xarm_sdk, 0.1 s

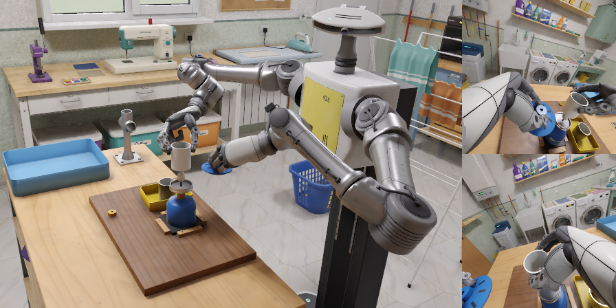R 567 -31 282, 15 75 -64, 98 -20 -1, 52, tips 13 17 134, 26 84 135, 7 85 135, -11 47 60. L 509 113 298, 17 -74 -65, -97 -22 0, 11, tips 15 -30 134, 17 -66 135, 7 -48 69, -11 -46 62. Base. Camera 919 1141 818, -36 -84 -41, -92 38 4
right.set_servo_cartesian([567.3, -30.6, 282.0, -179.2, -50.2, 77.7])
right.set_gripper_position(424)
right.move_thumb(13.0, 16.6, 133.8)
right.move_index(26.1, 83.8, 135.1)
right.move_middle(7.2, 85.1, 135.4)
right.move_ring(-11.0, 47.0, 60.2)
left.set_servo_cartesian([508.8, 112.6, 297.9, -179.7, -49.4, -77.3])
left.set_gripper_position(86)
left.move_thumb(15.2, -30.0, 133.9)
left.move_index(17.0, -65.5, 135.0)
left.move_middle(7.2, -48.0, 69.5)
left.move_ring(-11.2, -46.4, 61.6)
base.move(0.0, 0.0, 0.0)

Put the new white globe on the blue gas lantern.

right.set_servo_cartesian([566.9, -30.2, 248.8, -179.2, -50.2, 77.7])
right.set_gripper_position(301)
right.move_thumb(12.0, 31.6, 131.8)
right.move_index(24.5, 76.9, 134.6)
right.move_middle(6.5, 77.6, 134.2)
right.move_ring(-10.9, 47.1, 60.2)
left.set_servo_cartesian([508.5, 112.7, 298.0, -179.6, -49.4, -77.3])
left.set_gripper_position(0)
left.move_thumb(16.3, -35.8, 132.8)
left.move_index(17.8, -60.0, 133.4)
left.move_middle(7.1, -48.0, 69.6)
left.move_ring(-10.7, -46.3, 61.1)
base.move(0.0, 0.1, 0.0)
